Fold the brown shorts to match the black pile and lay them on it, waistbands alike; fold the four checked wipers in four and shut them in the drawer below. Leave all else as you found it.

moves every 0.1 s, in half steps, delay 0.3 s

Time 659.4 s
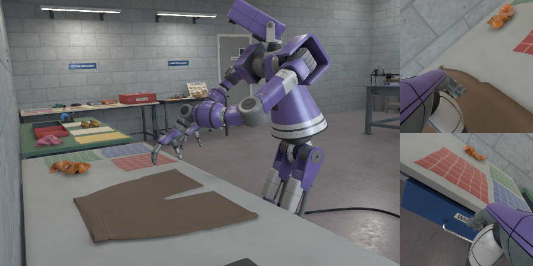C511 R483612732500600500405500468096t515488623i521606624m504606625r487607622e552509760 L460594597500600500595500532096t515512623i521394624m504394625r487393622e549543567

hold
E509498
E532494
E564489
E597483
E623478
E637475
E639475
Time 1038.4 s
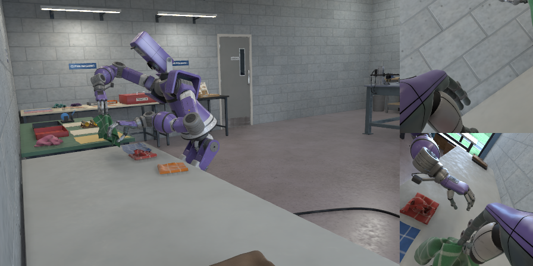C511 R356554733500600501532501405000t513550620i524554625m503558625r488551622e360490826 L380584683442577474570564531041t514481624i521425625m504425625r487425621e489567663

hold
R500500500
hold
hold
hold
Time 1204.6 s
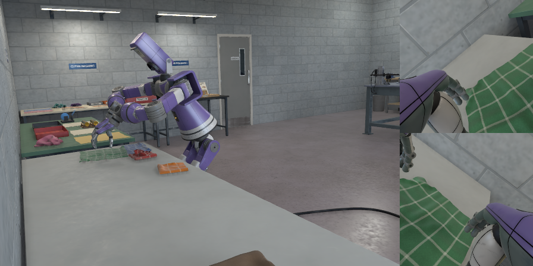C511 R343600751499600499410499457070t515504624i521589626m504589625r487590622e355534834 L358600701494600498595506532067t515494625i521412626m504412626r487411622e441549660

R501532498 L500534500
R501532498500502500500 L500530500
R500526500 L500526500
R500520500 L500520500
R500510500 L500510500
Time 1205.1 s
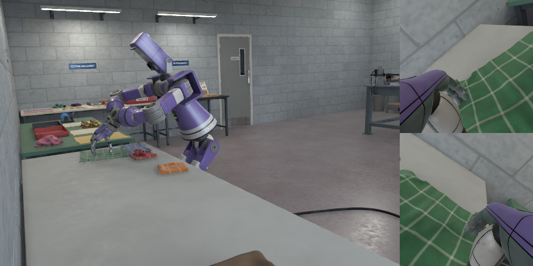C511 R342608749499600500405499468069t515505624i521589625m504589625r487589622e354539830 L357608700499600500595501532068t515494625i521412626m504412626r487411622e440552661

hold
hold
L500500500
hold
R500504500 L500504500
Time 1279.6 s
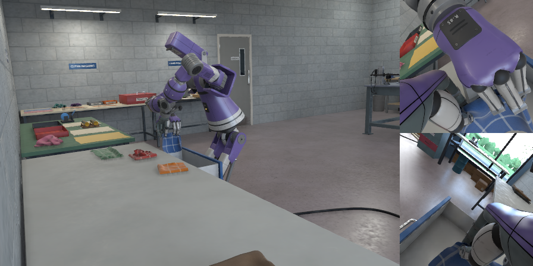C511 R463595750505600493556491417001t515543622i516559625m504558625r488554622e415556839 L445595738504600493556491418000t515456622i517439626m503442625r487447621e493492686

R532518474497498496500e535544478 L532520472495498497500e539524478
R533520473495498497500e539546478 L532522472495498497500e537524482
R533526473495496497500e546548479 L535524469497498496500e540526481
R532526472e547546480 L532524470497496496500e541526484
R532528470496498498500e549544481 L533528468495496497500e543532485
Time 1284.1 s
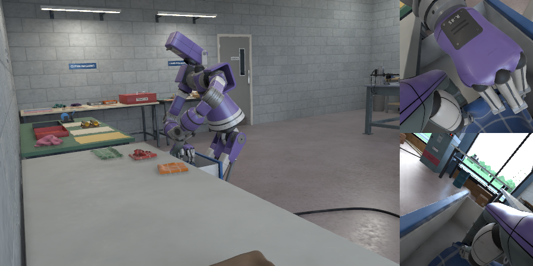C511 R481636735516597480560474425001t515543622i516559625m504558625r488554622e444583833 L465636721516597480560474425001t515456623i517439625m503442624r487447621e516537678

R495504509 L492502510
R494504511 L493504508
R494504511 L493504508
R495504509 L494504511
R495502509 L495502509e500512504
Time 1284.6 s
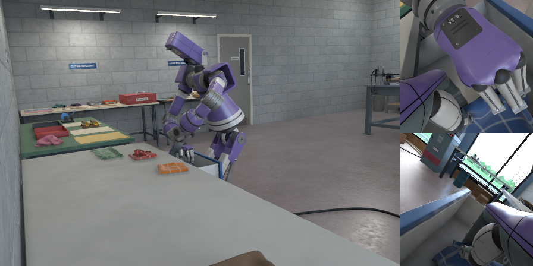C511 R480637737516597480561474425001t515543622i516559625m504558625r488554622e443583835 L463637724516597480560474425001t515456623i517439625m503442624r487447621e515539679

R495502509 L495502509
R494504511 L495504509
R494504511 L494504511
R494502511 L492502510
R495502509 L493502508e500510504
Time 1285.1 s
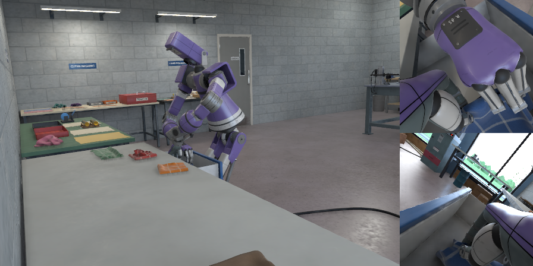C511 R478638740516597480561474425001t515543622i516559625m504558625r488554622e442582837 L462638727516597480560474425001t515456623i517439625m503442624r487447621e514541680

R495504509 L495504509e502512505
R494504511 L495504509e500510504
R494504511 L494502511
R495502509 L494502511
R495502509 L494502511
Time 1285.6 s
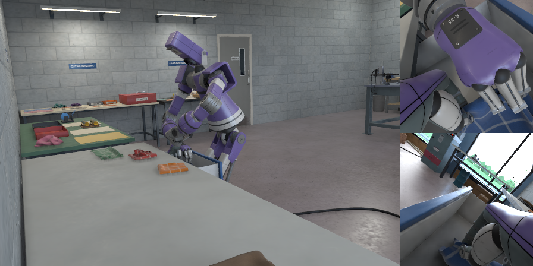C511 R477639742516597480561474425001t515543622i516559625m504558625r488554622e442582840 L460639729516597480560474425001t515456623i517439625m503442624r487447621e513544682

R494504511 L495504509
R494504511 L495504509e500512504
R495502509 L495502509e502512505
R495502509 L495502509e499510506
R495504509 L492504510e495510504
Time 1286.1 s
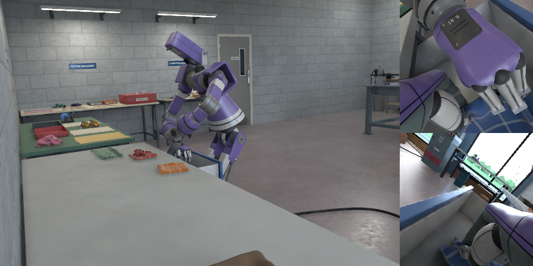C511 R475640745516597480561474425001t515543622i516559625m504558625r488554622e441581842 L459640732516597480560474425001t515456623i517439625m503442624r487447621e511546683

R494504511 L494506511e495510504
R494502511 L495504509e497510505
R495502509 L495502509
R497506510 L495504509
R495506509 L495504509
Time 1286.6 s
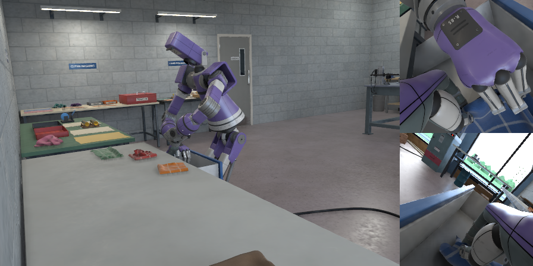C511 R474641748516597480561474425001t515543622i516559625m504558625r488554622e440581844 L457641735516597480560474425001t515456623i517439625m503442624r487447621e511549684

R495504509 L495504509
R494504511 L494504511e501512507
R494504511 L494504511e501514507
R497506510 L495506509e499512506
R498506508 L496506507e499510506
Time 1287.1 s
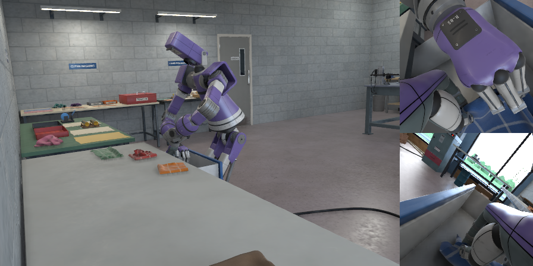C511 R473642750516597480560474425001t515543622i516559625m504558625r488554622e440580847 L456642737516597480560474425001t515456623i517439625m503442624r487447621e509551686

R495504509 L495504509e498510508
R494504511 L495504509e496510507
R495506509 L495506509e496510507
R495506509 L495506509e496510507
R495506509499500502500 L493504508e498510508
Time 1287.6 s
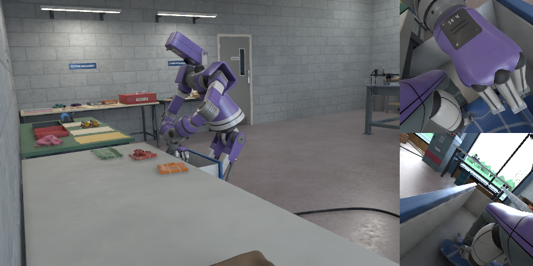C511 R471643753516597480561474425001t515543622i516559625m504558625r488554622e440580849 L455643740516597480560474425001t515456623i517439625m503442624r487447621e509554688

R495506509 L495506509
R495506509 L495506509
R495506509 L495506509
R495504509 L495506509
R495506509 L495506509e501512507
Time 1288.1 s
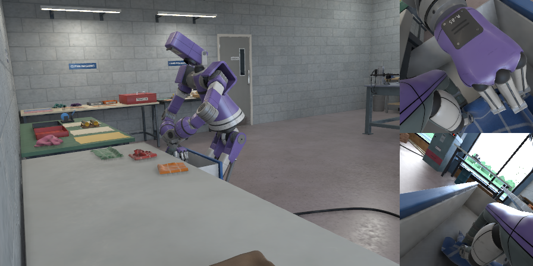C511 R470645755516597480561474425001t515543622i516559625m504558625r488554622e440579850 L454645742516597480560474425001t515456623i517439625m503442624r487447621e508557690

R495506509 L495504509e502514508
R495506509 L495504509e500512509
R495506509 L495506509e498510508
R495506509 L496508507e498510508
R495506509 L496506507e500512509
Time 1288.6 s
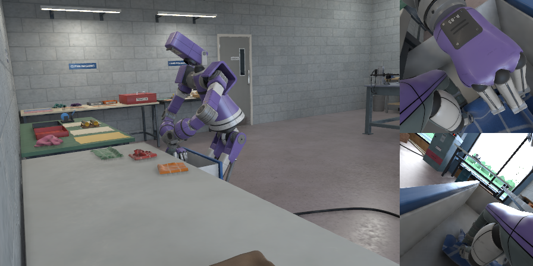C511 R469646758516597480561474425001t515543622i516559625m504558625r488554622e440579852 L452646744516597480560474425001t515456623i517439625m503442624r487447621e507560692

R495506509 L495506509e501514510
L496504507e502510508
R501502503
hold
hold
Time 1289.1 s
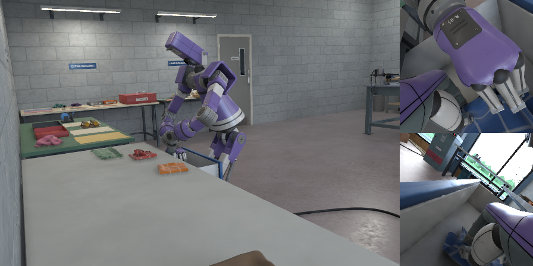C511 R467648760516597480561474425001t515543622i516559625m504558625r488554622e440579854 L451648747516597480560474425001t515456623i517439625m503442624r487447621e507563694

hold
R499500502 L499500502
R497500505 L497502505e503510506
R495502509 L496504507502500501500e506514510
R497504510502500501500 L495504509e504512509
R497504510 L495502509501500503500e502510508
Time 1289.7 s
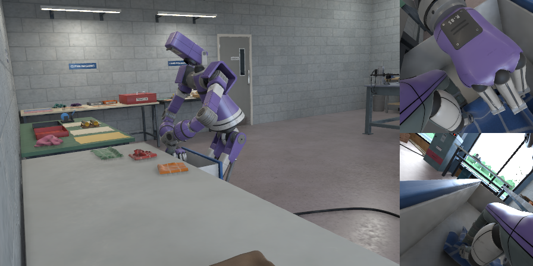C511 R467648760516597480561474425001t515543622i516559625m504558625r488554622e440579854 L451648747516597480560474425001t515456623i517439625m503442624r487447621e508564695

R497502510502500501500 L497504510e502510508
R497502510 L496504511502500501500e502510508
R497504510502500501500 L497504510502500501500e501512510
R497506510 L495504509502500501500e504510509
R497506510502500501500 L495506509e504510509
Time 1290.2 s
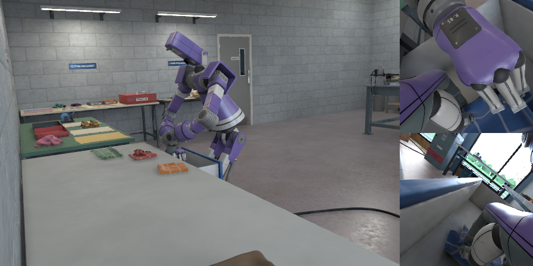C511 R466649763515597481561476424001t515543622i516559625m504558625r488554622e440578856 L450649750515597481561476424001t515456623i517439625m503442624r487447621e508567697

R497506510 L497506510502500501500e504510509
R498504508504500502500 L495506509501500503500e504510509
R498504508 L496506507503500504500e505510507
R498506508502500501500 L498506508e505510507
R497508510504500502500 L498506508504500502500e504510509
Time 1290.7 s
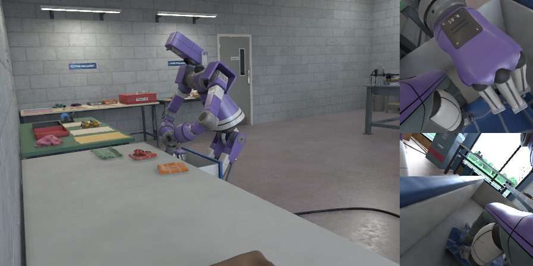C511 R465651766514598483561478424001t515543622i516559625m504558625r488554622e440578857 L449651752514597482561478424001t515456623i517439625m503442624r487447621e509569700

R497506510 L496506507e504508509
R496506507502500501500 L496508507501500503500e506510510
R496508507504500502500 L496508507501500503500e506510510
R499506506 L496506507504500502500e506510510
R499506506 L497506505e509510509
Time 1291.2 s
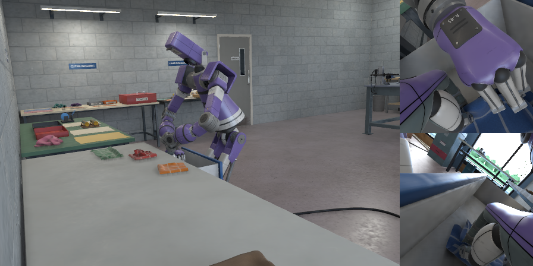C511 R464652768512598485561480424001t515543622i516559625m504558625r488554622e440577858 L448653755512598485561481423001t515456623i517439625m503442624r487447621e510572702

hold
hold
R499502502502500501500 L500500500
hold
hold
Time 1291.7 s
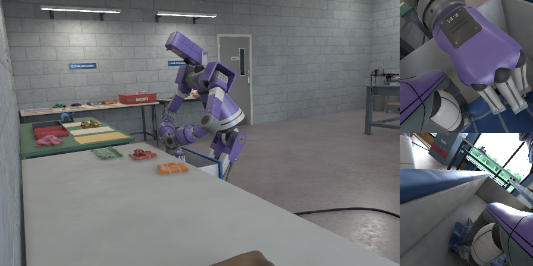C511 R464653769512598486562482423001t515543622i516559625m504558625r488554622e440577858 L447654756511598486561483423001t515456623i517439625m503442624r487447621e512574704

hold
R500504500t502517492i504484494m500494497r500502500 Lt503482491i503516494m501505498r500497500
Rt501499499i504496498m500502499r500508500 Lt501500499i504505498m501498500r500491500
Rt499487502i503505500m500507500r500508499 Lt499514502i503496500m501493501r500488500
Rt498485503i501507500m500507501r500508499 Lt499516502i502494500m501492501
Rt499486503i501508501m500507501r500506500 Lt499515501i501493500m500494500
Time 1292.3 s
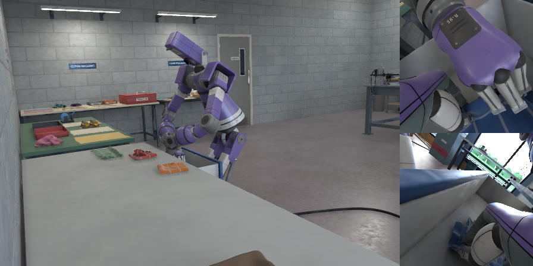C511 R464653769511598487562482423002t517542622i520559625m504559625r488557622e439577858 L447654756511598486561482423002t516458623i519440625m504441625r487443621e512574704

Rt500493501m500502500 Lt500506500i501497500m500498500
Rt500499500i500501500 Lt500501500
Ri500499500 Lt500498500i500501500
Rt500502500
hold
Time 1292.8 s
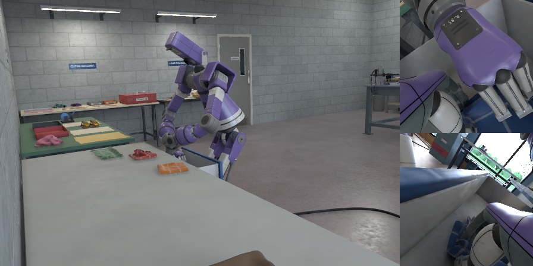C511 R464654769511598487562483423025t515527625i521566626m504566625r488566622e440577858 L447654756511598486561482423024t515473624i521434625m504434625r487434621e512574704

hold
R499498502 L499500502
R497496505501500503500 L497498505501500503500
R496496507503502504500 L496496507503500504500
R495494509504502502500 L495494509505500503500
R495494509504500502500e489490503 L493494508
R494494506503500504500 L493494508504500502500e505506507
R494496506 L494494506503500504500e510508508
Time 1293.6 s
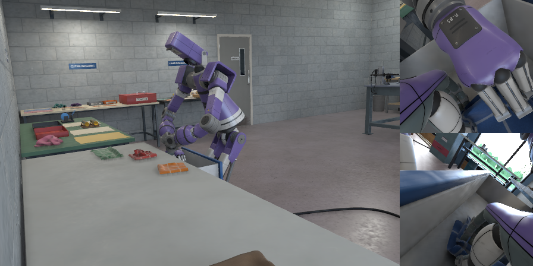C511 R463653770510599488561484423023t515528625i521566626m504566625r488566622e439576859 L447653757509599488561484423023t515472624i521434625m504434625r487434621e512574704

R495494509504500502500 L496494507503500504500e506508506
R493494508504500502500 L493494508504500502500e503506504
R494494506504500502500 L493494508504500502500e502504505
R494494506504500502500 L493494508504500502500
R494494506503500504500 L494494506503500504500
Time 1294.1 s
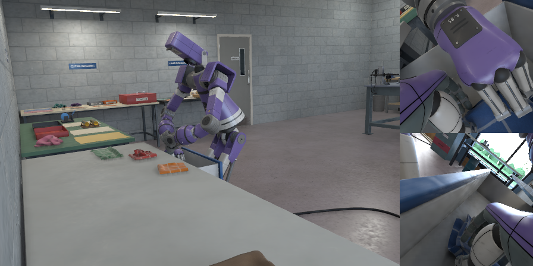C511 R462651773507599491562488422023t515528625i521566626m504566625r488566622e437575861 L445651759507599491562488422023t515472624i521434625m504434625r487434621e513576706

R493494508503500504500 L496494507503500504500
R493492508504500502500 L496494507504500502500
R494492506504500502500 L494494506504500502500
R495492504 L495492504
R495492504502500501500 L495490504502500501500
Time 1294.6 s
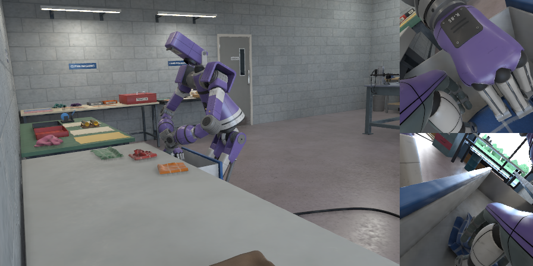C511 R460650775505600493562492422023t515528625i521566626m504566625r488566622e436573862 L443650761504600494562492422023t515472624i521434625m504434625r487434621e513576707

R497492505504500502500 L495490504504500502500
R498490504t500499500i500501500r500501500 L495490504t500501500i500499500m500499500r500499500
R496490503 L497492501
R496490503 L496490503
R496490503 L496488503
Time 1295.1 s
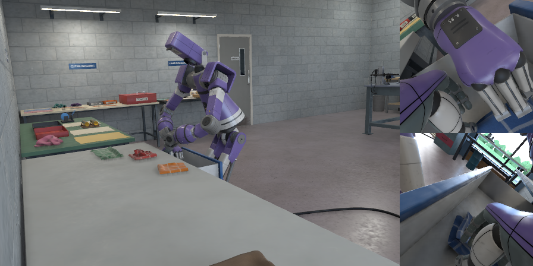C511 R459647776503600496562495422023t515528625i521566626m504566625r488566622e435572863 L442647763503600496562495422023t515472624i521434625m504434625r487434621e513576706

R496488503m500501500r500501500 L496488503502500501500r500499500
R497488501502500501500 L499490502
R499490502 L499490502
R499490502m500499500r500499500 L497490501t500501500i500499500
R497488501m499500500r500500499 L497488501
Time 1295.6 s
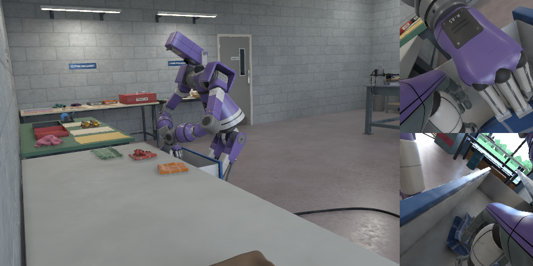C511 R458644777503600496562495422025t515527625i521567626m504567625r488567622e434571864 L441644763503600497562496422024t515473624i521434625m504433625r487433621e513576706

R498488499t500499500r500501500 L500488500
R500492500m500501500r500501500 L500490500
R500496500
hold
hold
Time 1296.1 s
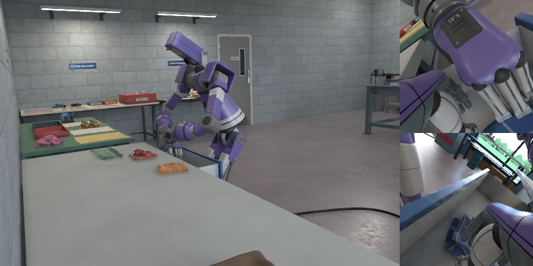C511 R457641777502600497562496422025t515527625i521567626m503567625r488568621e434570865 L441641764503600497562496422026t515474624i521433625m504433625r487432621e513575705

L500500500501500503500
hold
L500500500500500500500
Rt500499500i500502500m500501500r500501500 L501500498t500501500m500499500r500499500
R503500499 L505500496
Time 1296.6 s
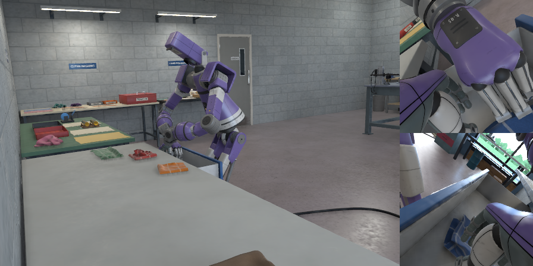C511 R457641777502600497562496422026t515526625i521567626m504568625r488568621e434570865 L441641764502600497562497422026t515474624i521433625m504433625r487432621e513575705

R504500497 L507500492
R505500496 L508500490
R504500497 L508502490
R504500497 L508502490
R504500497500502500500t500498500i500502500m500502500r500502500 L507500492t500501500i500498500m500499500r500499500
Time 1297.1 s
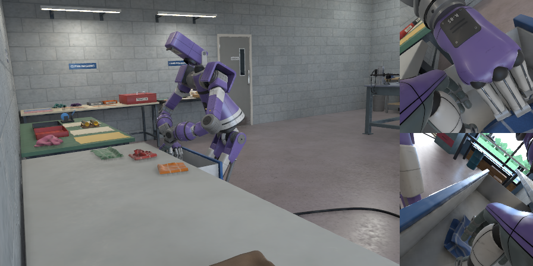C511 R458641776503600497562496422028t515525625i521569626m504568625r487569621e434570864 L442641762502600497562497422027t515474624i521433625m504432626r487431622e514575704

R502500496 L507500492
R502500496m500502500r500502500 L508500490m500499500
R504500497 L508500490e504492489
R505500496 L507500492
R505500496 L508500490
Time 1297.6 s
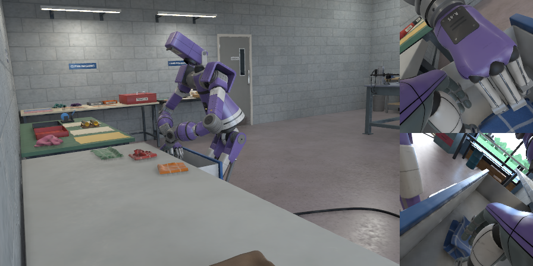C511 R459641776503600497561496421032t515524625i521570626m504570625r487571622e434571864 L444641760502600497562497422029t515475624i521431625m504431626r487430622e517574703

L509500491
R504500497500502500500 L509500491
R505500496 L507500492
L507500492
R504500497 L508500490
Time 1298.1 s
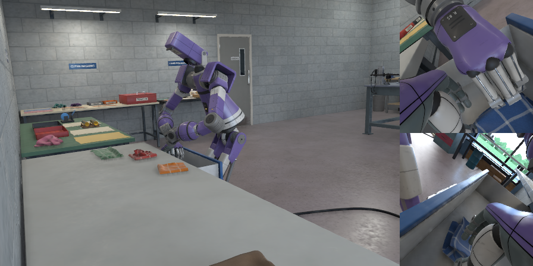C511 R460641775502600497561496421032t515523625i521571626m504571625r487571622e435571864 L446641758502600497562497422029t515475624i521431625m504431626r487430622e518572700

R504500497t500497500i500503500m500502500r500502500 L508500490t500502500i500498500m500498500r500498500
R504500497m500503500r500503500 L507500492
R504500497r500502500 L507500492498502499500i500499500
R505500496500502500500m500501500 L508500490
R505500496 L508500490
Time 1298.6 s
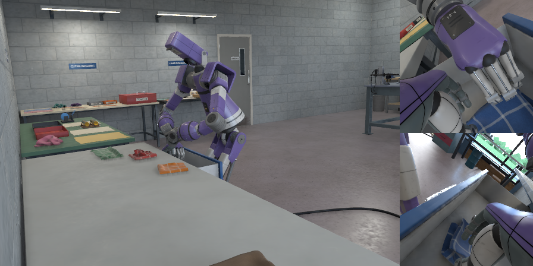C511 R461641774502600497561496421035t514522625i521572626m504572625r487573622e435572863 L448641755502600497562497422031t515476624i521430625m504430626r487429622e520571699

R504500497 L508500490
R502500496 L508500490
R503500495 L507500492
R505500496 L507500492
R504500497 L508500490
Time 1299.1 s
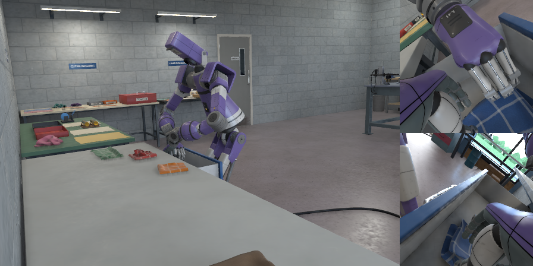C511 R462641773502600497560496420038t514521625i521574626m504574625r487574622e436573862 L450641753502600496562496421033t515477624i521429625m504429626r487428622e522570697

R504500497498502499500 L508500490
R505500496 L507500492
Rt501497500i500503500m500503500r500503500 L507500492t500502500i500499500m500498499r500499500
R504500497e496498495 L508500490
R505502496m500502500 L508500490i500499500m500499500
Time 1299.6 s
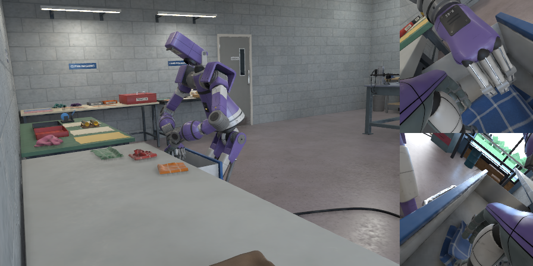C511 R463641772503600496559495420038t514521625i521574626m504574625r487574622e437574862 L452641750502600496562496421033t515477624i521429625m504429626r487428622e524569696

R503500495 L507500492
R504500497500502500500 L507500492
R505500496 L508502490
R505500496 L508502490
R505500496 L508500490499502497500
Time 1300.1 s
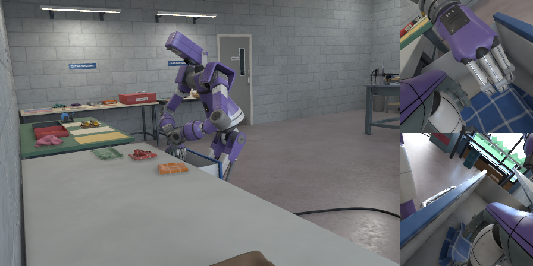C511 R464641771503600496559495419043t515518625i521576626m504576625r487577622e436574861 L454641748502600497562496421036t514479624i521428625m504427625r487427622e526568695

R505500496 L507500492
R505500496500502500500 L508500490500500500500e503490490
R504500497t500498500i500501500m500501500r500501500 L508500490t501502500i500498500m500498500r500498500
R505500496t500497500i500502500m500503500r500503500 L508500490
R505500496 L508500493m500499500
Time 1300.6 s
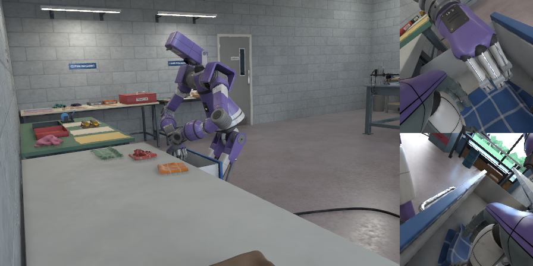C511 R465641770503600496558495419044t515518625i521576626m504576625r487577622e437575860 L456641746503600496561495421036t514479624i521428625m504427625r487427622e527566693

R505500496 L507500492
R505500496 L507500492
R505502496500502500500 L508500490
R505502496 L508500490498502499500
R505500496 L507500492
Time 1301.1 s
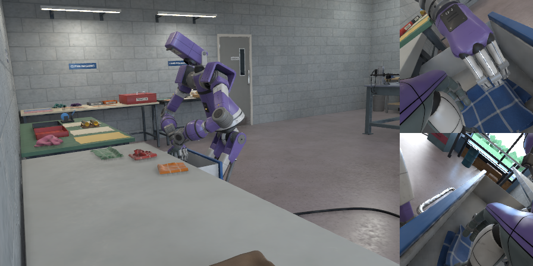C511 R466641769503600496558495418049t515515625i521578626m504579625r487580622e438576859 L457641743503600496561495421039t515480624i521426625m504426625r487426622e529564692

R505500496 L507500492
R506500494t500498500i500502500m500501500r500502500 L508500490t500502500i500498500m500498500r500498500
R507500495500502500500t500497500i500503500m500502500 L508500490
R506500497r500502500 L508502490m500499500
R505500496 L507502492
